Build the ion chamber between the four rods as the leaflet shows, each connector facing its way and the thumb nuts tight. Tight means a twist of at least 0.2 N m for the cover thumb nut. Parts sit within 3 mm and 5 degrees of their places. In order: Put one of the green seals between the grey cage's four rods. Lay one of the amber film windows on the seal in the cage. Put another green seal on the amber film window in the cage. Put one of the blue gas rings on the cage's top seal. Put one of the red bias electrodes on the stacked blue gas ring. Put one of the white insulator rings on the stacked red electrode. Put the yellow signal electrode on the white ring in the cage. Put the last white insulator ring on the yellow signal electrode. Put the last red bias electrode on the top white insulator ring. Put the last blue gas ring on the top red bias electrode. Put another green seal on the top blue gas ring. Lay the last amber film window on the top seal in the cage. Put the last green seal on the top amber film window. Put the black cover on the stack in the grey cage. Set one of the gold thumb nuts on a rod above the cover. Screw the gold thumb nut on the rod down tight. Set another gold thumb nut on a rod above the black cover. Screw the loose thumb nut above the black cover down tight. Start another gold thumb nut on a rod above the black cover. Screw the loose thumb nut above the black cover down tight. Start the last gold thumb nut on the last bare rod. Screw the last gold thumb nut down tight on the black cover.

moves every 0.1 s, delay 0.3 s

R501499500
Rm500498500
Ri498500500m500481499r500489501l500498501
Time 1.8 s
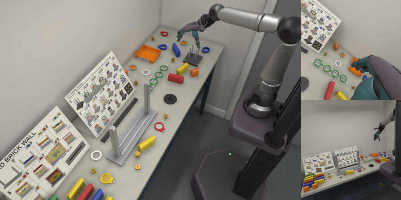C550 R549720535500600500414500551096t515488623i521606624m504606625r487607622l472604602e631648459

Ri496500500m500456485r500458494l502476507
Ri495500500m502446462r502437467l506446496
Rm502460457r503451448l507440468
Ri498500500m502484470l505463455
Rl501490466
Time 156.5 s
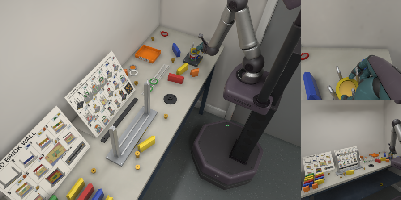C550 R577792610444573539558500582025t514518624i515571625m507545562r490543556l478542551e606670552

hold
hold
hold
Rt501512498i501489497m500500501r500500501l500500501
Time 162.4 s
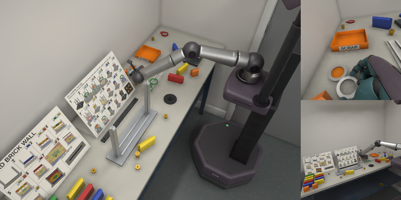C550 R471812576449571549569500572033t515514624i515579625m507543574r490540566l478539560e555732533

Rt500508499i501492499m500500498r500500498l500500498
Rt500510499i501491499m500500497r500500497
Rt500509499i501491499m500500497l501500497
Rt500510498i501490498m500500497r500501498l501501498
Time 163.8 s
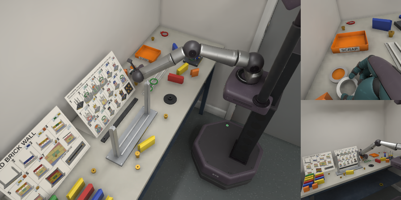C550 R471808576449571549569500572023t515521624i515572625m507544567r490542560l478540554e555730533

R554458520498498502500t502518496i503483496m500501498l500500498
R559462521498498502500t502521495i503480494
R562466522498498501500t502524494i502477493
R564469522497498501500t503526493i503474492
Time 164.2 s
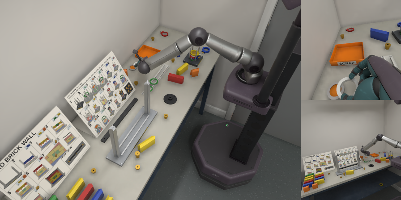C550 R481794579446571546568503574023t515521624i515572625m507544564r490543557l479542552e561711535

R565472522497498501500t503528492i503474491
R566475522497498502500t503529491i503473491
R567478523498498502500t503530491i503472490
R568480523498498502500
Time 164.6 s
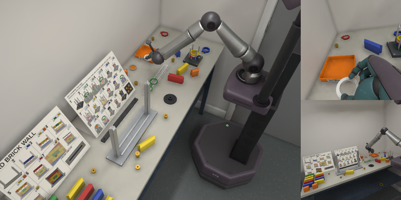C550 R499784585444570544566506575023t515521624i516572625m507545563r490543556l478541551e574691539

R568482523498498501500
R568484523497498501500
R569487523497498501500t503527492i502475492r500501499
R569489524497498502500t502518495i501483495m500500499l500501500
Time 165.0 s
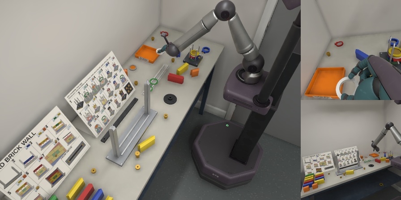C550 R519777592441570540564509577023t514521624i516572625m507545563r490543556l478541551e590676541

R570492524498498502500t501513497i500488497
R570493523498498502500t502513497
R570495523498498501500
R569497523497498501500
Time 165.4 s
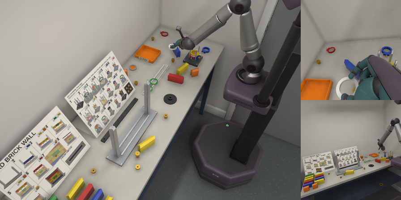C550 R540773599439570537561512578023t514521624i516572625m507545562r490544556l478542551e606667540

R565500522497498501500
R559502519498498501500
R549507515498499501500m500500501
R537510511
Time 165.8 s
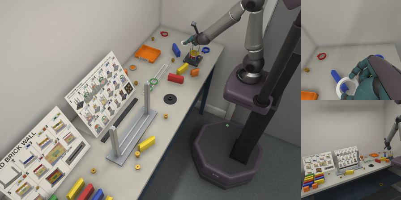C550 R561771606437570534559515579023t515521624i515572625m507545562r490544556l478542551e620662537

R523509506499499500500
hold
R505502501
hold
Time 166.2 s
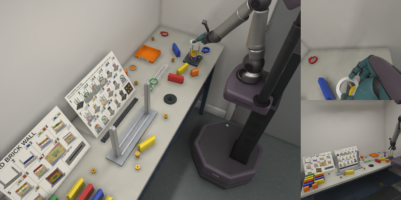C550 R576773610436570532558517580023t515521624i515572625m507545563r490544556l478542551e626660536

hold
hold
R501502500499500500500
R501504500
R501506500
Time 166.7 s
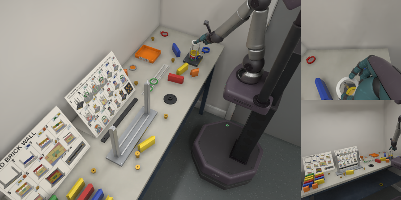C550 R578774611436570531557517580023t515521624i515572625m507545563r490544556l478542551e627660537

R501507500499500500500
R501509500
R501511499
R501512499
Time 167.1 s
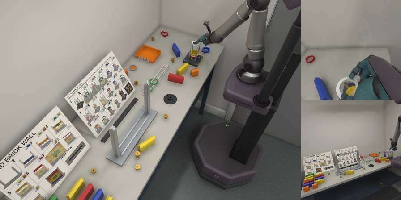C550 R578775611436570530557518580023t515521624i515572625m507545563r490544556l478542551e626660538

R500512499
R500510499
R500509499
R501506499
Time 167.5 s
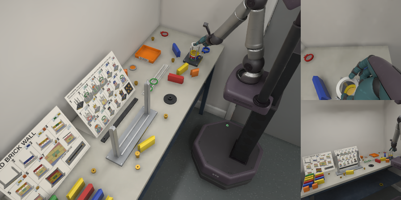C550 R578779610436571530557518580023t515521624i515572625m507545563r490544556l478542551e623661541

R501504500
R502502501
R503501502
R503501502
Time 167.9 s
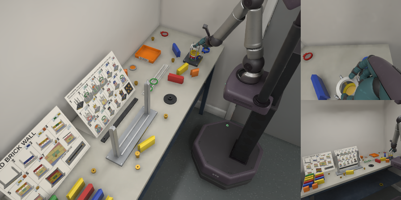C550 R577782610436571530557518580023t515521624i515572625m507545563r490544556l478542551e621663544

R502501501
R501503500
R501504500
R500504499502500498500
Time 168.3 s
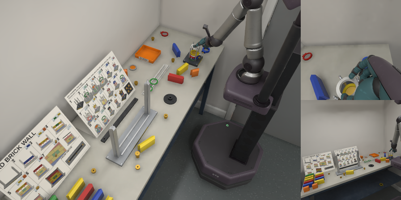C550 R578782611436571530557518580023t515521624i515572625m507545563r490544556l478542551e621663545

R499503498505500496500
R499504496509500494500
R499506496511500493500
R499507496510500493500
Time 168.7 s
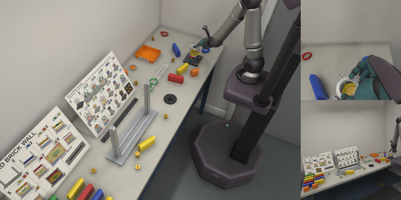C550 R578783611436571530557517580023t515521624i515572625m507545563r490544556l478542551e620663546

R499509497508500495500
R500513498505500497500
R501519499
R501521500
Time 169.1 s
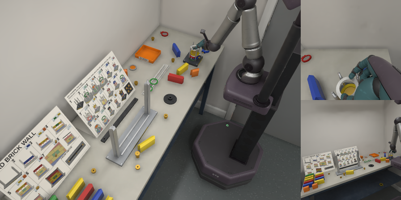C550 R577785610442572538558505581023t515521624i515572625m507545563r490544556l478542551e614666547

R501520500
R501514500
hold
hold
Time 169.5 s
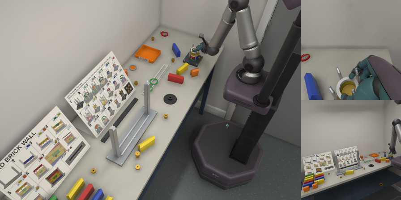C550 R577791610443572540558501581023t515521624i515572625m507545563r490544556l478542551e607670552

hold
hold
Rt501513498
Rt500508499i501492499m500499502r500499502l501499502
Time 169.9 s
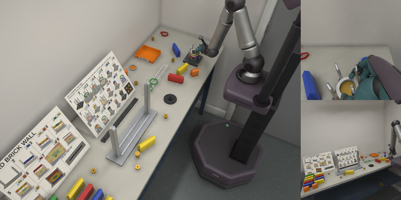C550 R577794610443572540558501581023t515521624i515572625m507545563r490544556l478542551e604672555

Rt500500499i500501500m500499506r500497506l501499503
Rt500494500i500506500m500499510r500496507l501497507
Rt500493500i500507500m500499509r500498507l500499504
Ri500506500
Rt500498500r500500502l500500502
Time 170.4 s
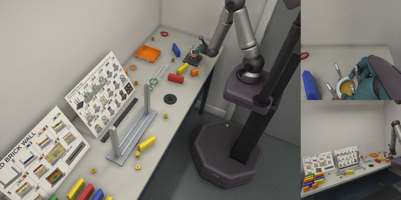C550 R577794610443572540558501581023t515521624i515573625m507544567r490541560l478541553e604673555

Rr500500502
R501497499r500500501
R501488499l501500501
R501476499
R501465500
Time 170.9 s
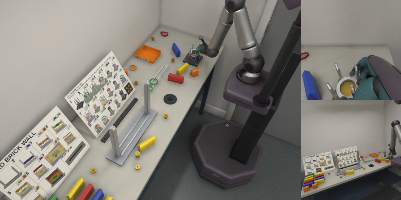C550 R577794610443572540558501581032t515514624i515580625m507543574r490540566l478540558e604673555

R501458501
R497457507
R491460515500501500500
R481473530500503500500
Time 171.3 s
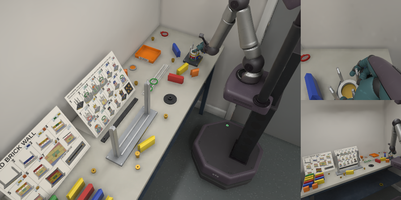C550 R577788610443572540558501581032t515514624i515580625m507543574r490540566l479540559e609668550

R471486544500505500500
R465498555500507500500
R461505560500507500500
R461508561501507501500
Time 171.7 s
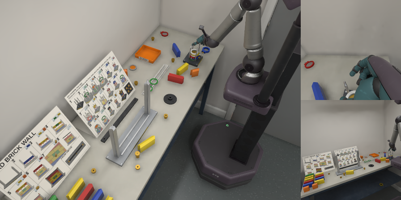C550 R575776613443572541559501581032t515514624i515580625m507543574r490540566l479540559e618663542

R461510561501507501500
R462511561501507501500
R461512561501507500500
R461513560501507500500
